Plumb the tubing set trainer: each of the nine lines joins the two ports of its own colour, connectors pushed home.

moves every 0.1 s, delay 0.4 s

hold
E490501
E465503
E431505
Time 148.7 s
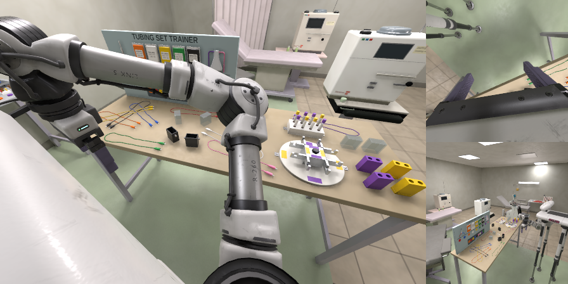C543 R429573315499600500417500556110e514544328 E533542

E402508
E389509
E398508
E427506
hold
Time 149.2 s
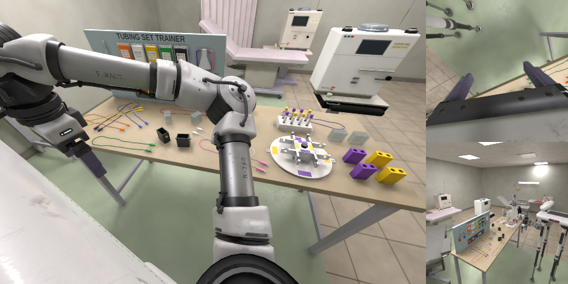C543 R417573304499600499409500542110e499544329 E525543

hold
hold
hold
hold
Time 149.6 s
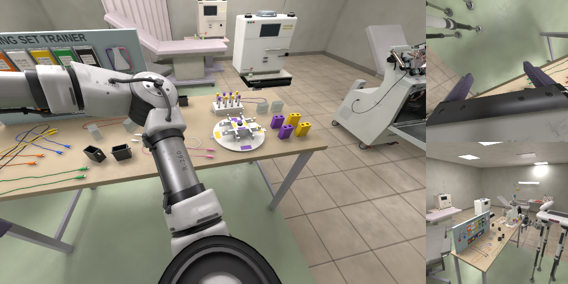C545 R396572270500600499400500507110e463543323 E504545

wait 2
R500497500e500497500
R500490500e500490500
R500481500e500482500
R500474500e500476499
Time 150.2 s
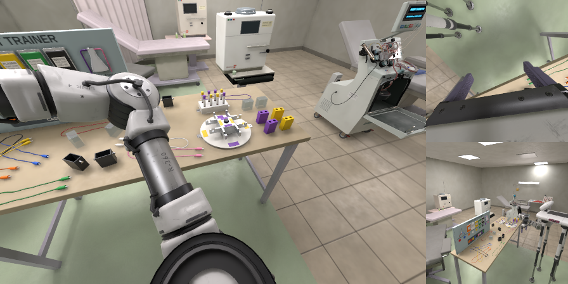C545 R394572264500600499400500501110e458543321 E500545

R500472500e500475499
R500475500e500476499
R500478500e500478500
R500479500e500478500
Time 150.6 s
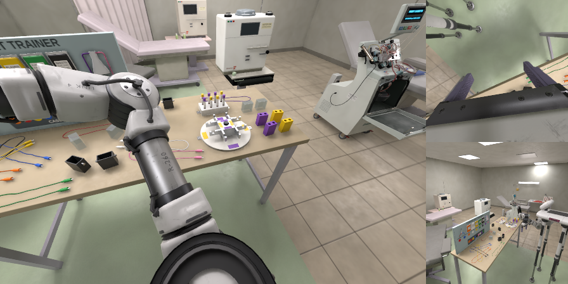C545 R394571264500600499400500501110e458543321 E500545

R500482500e500480501
R500489500e500486502
hold
hold
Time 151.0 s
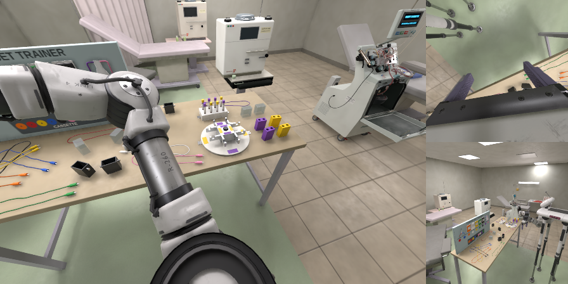C545 R394570264500600499400500501110e458542321 E500545

hold
hold
hold
hold
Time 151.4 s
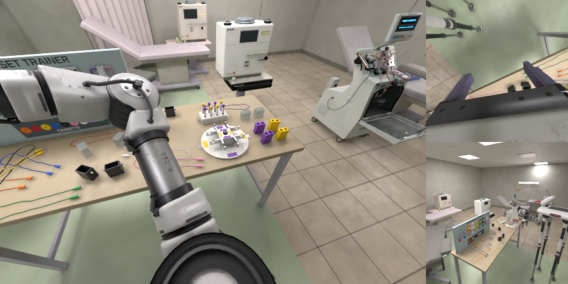C545 R394572264500600499400500501110e458543321 E500545

B500502501
B501505502
B502509503
B503513504
B503517505
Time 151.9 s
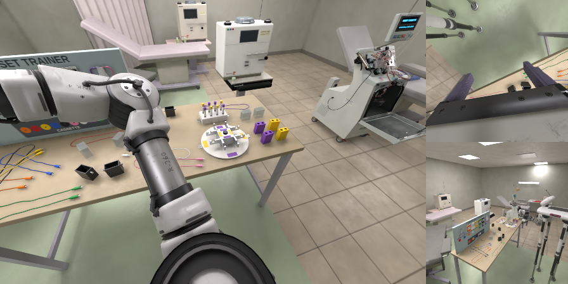C545 R394572264500600499400500501110e457543321 E500545

B503520506
B504523507
B504526508
B505529509
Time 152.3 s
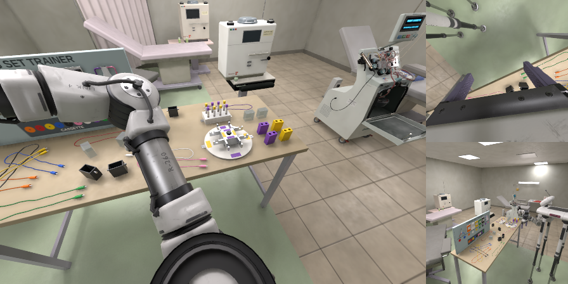C545 R394572264500600499400500501110e459543321 E500545

B505532510
B506534511
B506537512
B507539513
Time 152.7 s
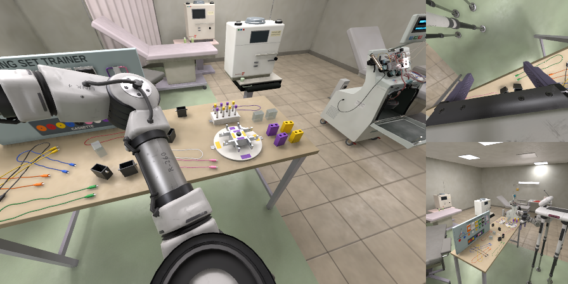C545 R394572264500600499400500501110e457543321 E500545

B507542514
B507543514
B507545514
B508546514
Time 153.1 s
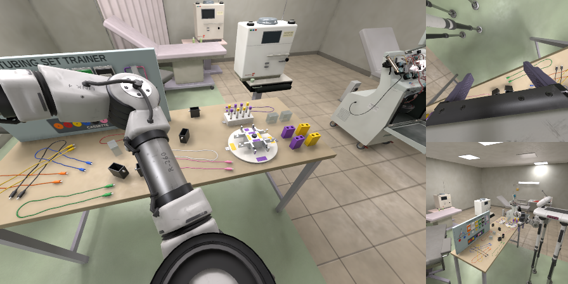C545 R394572264500600499400500501110e460543321 E500545

B508547515
B508548516
B508549516
B508549516
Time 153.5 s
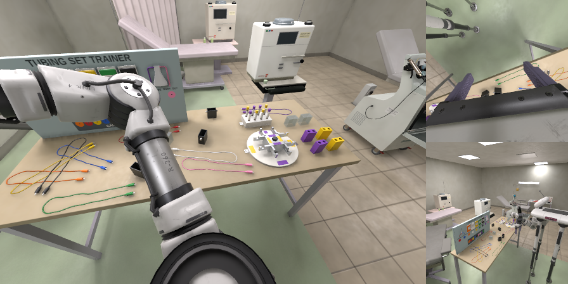C545 R394572264500600499400500501110e460543321 E500545

B508549515
B508548515
B508548515
B508547516
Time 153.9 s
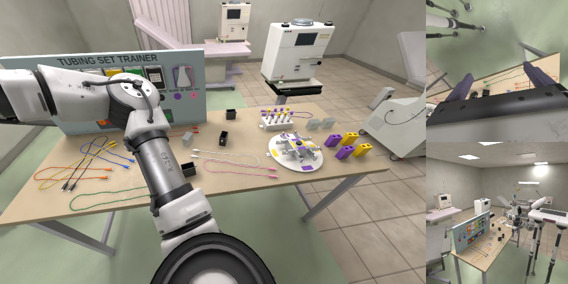C545 R394572264500600499400500501110e461543321 E500545

B508546515
B507545514
B507543514
B507542513
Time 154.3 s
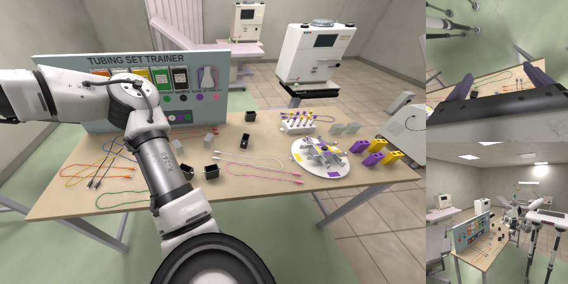C545 R394572264500600499400500501110e461543321 E500545

B507539513
B506537512
B506535511
B506532510
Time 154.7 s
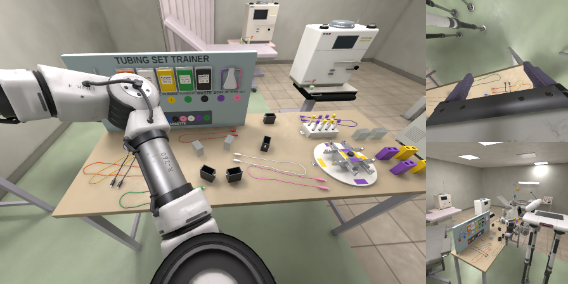C545 R394572264500600499400500501110e458543321 E500545

B505529509
B504526509
B504523507
B504520506
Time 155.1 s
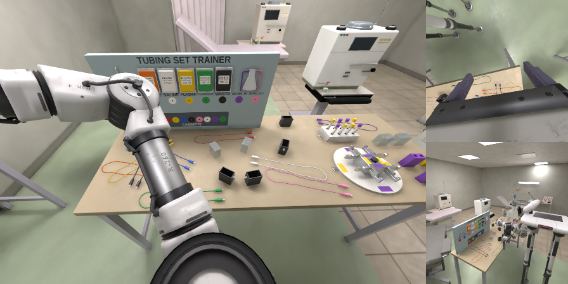C545 R394572264500600499400500501110e460543321 E500545

B503517505
B502513505
B501509503
B501506502
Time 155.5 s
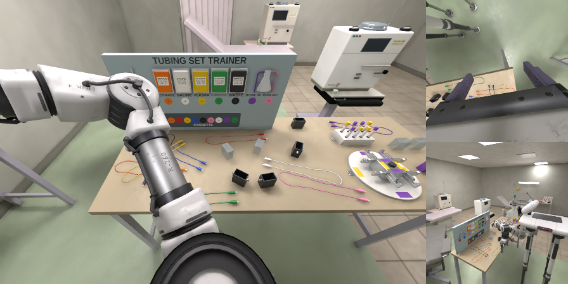C545 R394572264500600499400500501110e458543321 E500545

hold
hold
hold
R502501502500500500460
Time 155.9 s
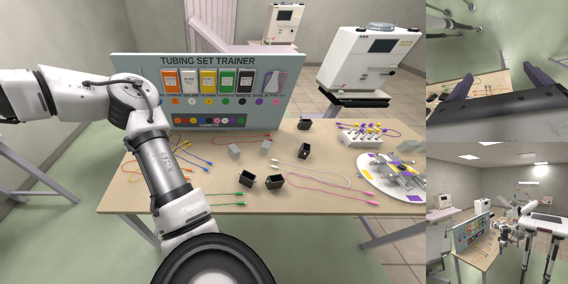C545 R394572264500600499400500501110e458543321 E500545

R507507513498501500460
R513514526496502501460
R520521540494506503500e546521529
R524525548493510504460e562518529
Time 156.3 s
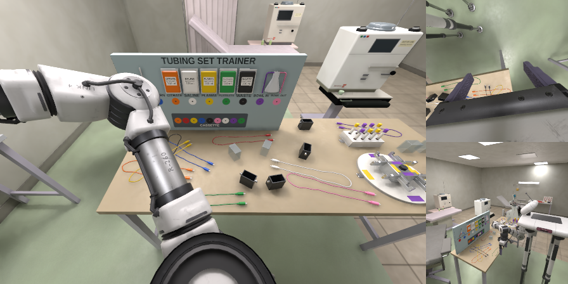C545 R394572264500600499400500501110e457543321 E500545

R527528553492513505460e569524527
R527528554492514505462
R527528555493515505500
R527528555494515505500
